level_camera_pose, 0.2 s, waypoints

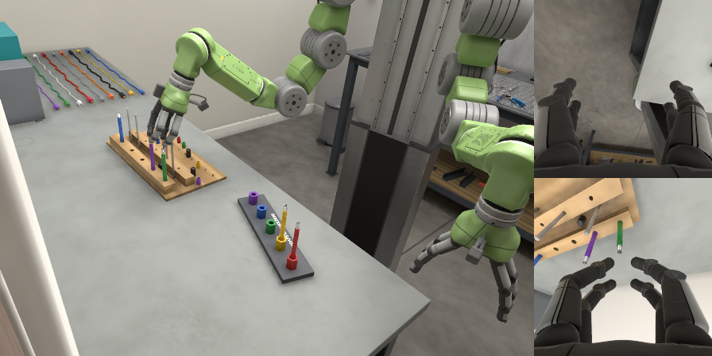R -249 489 924, -39 91 -15, 37 0 -93, 22, tips 18 -19 147, 18 19 147, -18 19 147, -18 -19 146. L 378 494 469, 0 100 0, -76 0 65, 126, tips 18 74 147, 18 -74 147, -18 -74 147, -18 74 147. Base. Camera 670, 4 54 84, 100 -8 0
R438622481461591485537500407022t500500500i500500500m500500500r500500500 L595623367500600500424500565126t500500500i500500500m500500500r500500500 B500500500

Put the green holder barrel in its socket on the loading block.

R436625482461591484537500407023t500499500i500501500
